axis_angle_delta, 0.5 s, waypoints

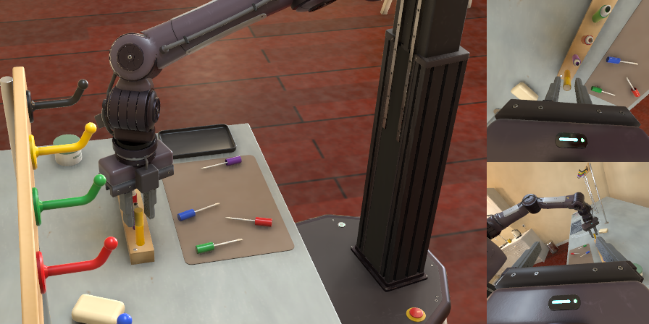R 509 -146 1136, 6 100 -7, 92 -8 -39, 110. L 638 277 868, 0 0 -100, -98 -20 0, 28. Camera 923 1292 1724, -34 -74 -58, -91 40 3

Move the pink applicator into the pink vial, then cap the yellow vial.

right position: 0.1 0.0 0.0
left position: -0.1 0.1 2.9; rotation: 0.00 0.03 1.00 5.0
